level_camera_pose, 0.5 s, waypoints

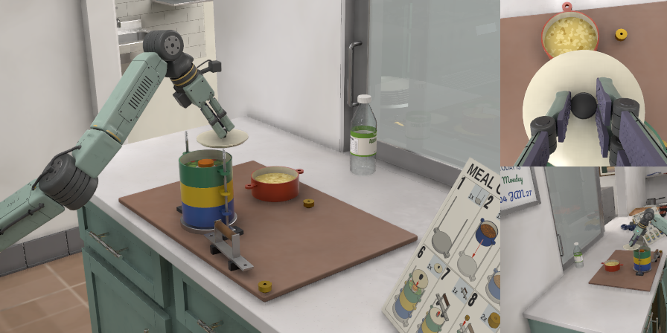R -89 550 1720, 46 85 26, 48 1 -88, 23. Base. Camera 1819, -1 36 93, 100 3 0
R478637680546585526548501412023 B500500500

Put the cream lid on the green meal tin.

R469640665546585526548501412000
